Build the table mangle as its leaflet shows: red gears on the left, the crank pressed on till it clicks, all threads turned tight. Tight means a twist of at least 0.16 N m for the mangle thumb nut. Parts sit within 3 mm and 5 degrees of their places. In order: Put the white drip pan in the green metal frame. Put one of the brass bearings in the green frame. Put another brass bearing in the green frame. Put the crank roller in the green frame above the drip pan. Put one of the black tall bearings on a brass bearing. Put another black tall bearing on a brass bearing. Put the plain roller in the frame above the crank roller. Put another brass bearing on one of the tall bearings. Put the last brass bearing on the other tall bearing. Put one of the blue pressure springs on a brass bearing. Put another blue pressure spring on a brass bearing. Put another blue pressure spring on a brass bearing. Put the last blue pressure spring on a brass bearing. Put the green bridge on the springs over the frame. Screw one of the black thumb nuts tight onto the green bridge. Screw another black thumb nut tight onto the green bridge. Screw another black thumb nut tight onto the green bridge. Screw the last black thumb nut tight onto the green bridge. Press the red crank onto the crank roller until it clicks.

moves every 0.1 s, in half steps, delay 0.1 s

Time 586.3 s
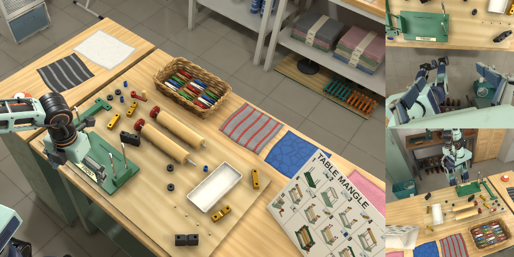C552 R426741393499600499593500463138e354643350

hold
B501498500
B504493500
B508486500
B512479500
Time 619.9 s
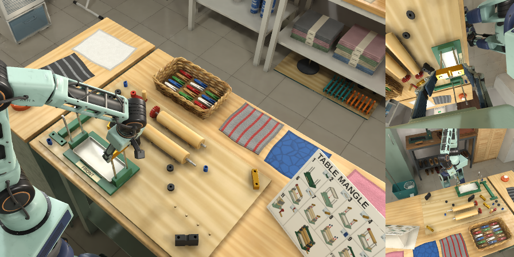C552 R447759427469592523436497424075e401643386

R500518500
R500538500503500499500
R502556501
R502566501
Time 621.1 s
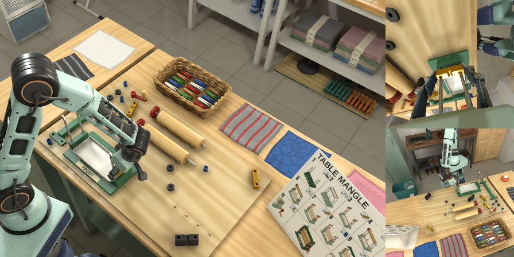C552 R447790427470592524435499424075e421651398

hold
hold
hold
hold
R500500500500500500513
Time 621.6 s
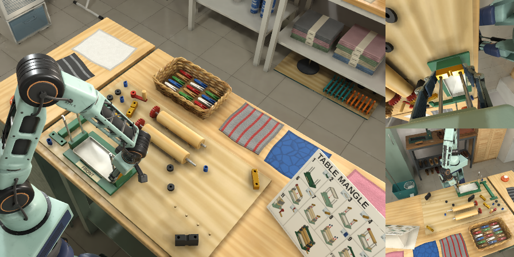C552 R447792427470592524435499424075e422652399

hold
hold
hold
hold
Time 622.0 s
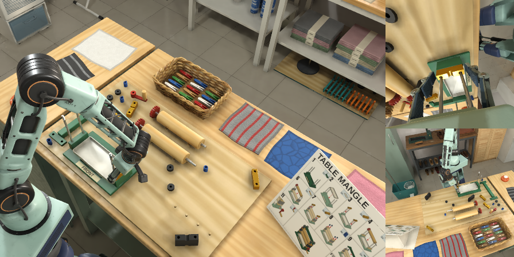C552 R447792427470592524435499424088e422652399

hold
R500480500
R500456500
R498428499
R498408499500500500504
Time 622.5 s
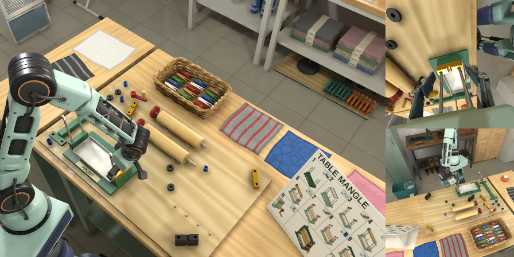C552 R447783427470592524435499424088e415648395

R500396500
R500392500
R497402501499498502500
R499416506499492502500
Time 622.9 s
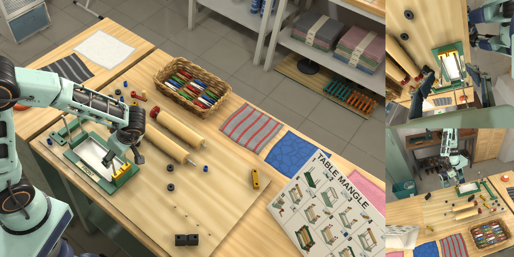C552 R447760427471593524436499423092e401643386

R498434522499474502500
R497452540499454502500
R498472555499438502500
R496486561500430500500
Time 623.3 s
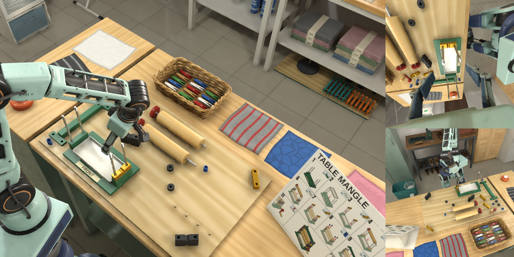C552 R446749433466593516456499410092e400643386

R496498561500428500500
R496504561500428500500
R498508562500428500500
R497512559500428500500
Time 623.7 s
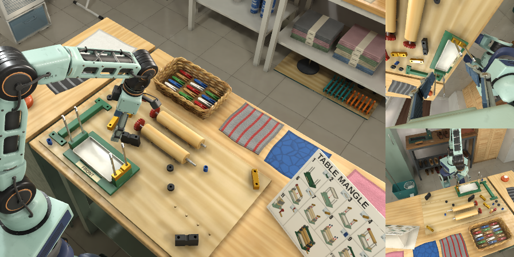C552 R446749446462593495509499400092e408647398

R497516559502428501500
R499518560503430499500
R499520560501430498500
R496522561501430498500
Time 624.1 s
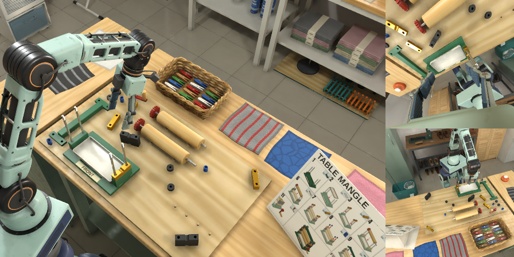C552 R445753461472593475566500425092e414655414

R496524561500430500500
R499526560500428500500
R499528560501428498500
R499530560503430499500
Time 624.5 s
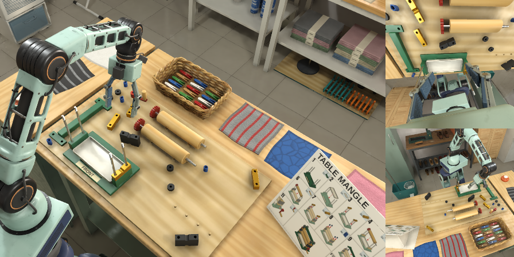C552 R445759474488592464595500470092e415662426

R499532560502430501500
R498534562500428500500
R497536563501428498500
R498538562501428498500
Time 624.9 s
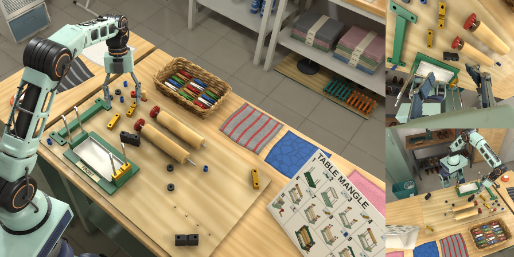C552 R444766487508593463597501524092e414669434

R501542561500428500500
R499546564500428500500e498524522
R498548562503430499500
R499554560503430499500
